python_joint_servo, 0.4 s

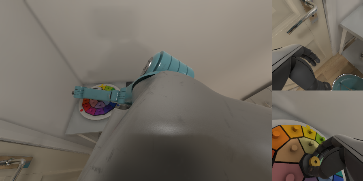R joints 27 17 -16 73 -15 -101 101, 465 -389 55, 1 0 -100, -10 -100 0, 25, tips 15 26 125, 24 67 125, 6 66 125. L joints 13 18 -31 131 20 -113 63, 311 109 172, -37 -30 -88, -87 -22 44, 60, tips 15 -9 124, 21 -84 125, 4 -84 125. Torso joints 422. Base. Head -73 52. Camera 56 -72 672, 18 -59 -78, -96 -29 0
right.servo_j([0.468, 0.290, -0.276, 1.268, -0.259, -1.754, 1.763])
right.gripper.move(0.025)
right.move_thumb(0.015, 0.026, 0.125)
right.move_index(0.024, 0.067, 0.125)
right.move_middle(0.006, 0.066, 0.125)
left.servo_j([0.224, 0.310, -0.536, 2.282, 0.353, -1.980, 1.098])
left.gripper.move(0.060)
left.move_thumb(0.015, -0.009, 0.124)
left.move_index(0.021, -0.084, 0.125)
left.move_middle(0.004, -0.084, 0.125)
torso.move(0.422)
base.move(0.000, 0.000, 0.000)
head.move(-1.275, 0.902)

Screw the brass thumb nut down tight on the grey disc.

right.servo_j([0.216, 0.644, -0.393, 1.628, 0.080, -1.221, 1.130])
right.gripper.move(0.035)
right.move_thumb(0.015, 0.021, 0.125)
right.move_index(0.024, 0.071, 0.125)
right.move_middle(0.006, 0.071, 0.125)
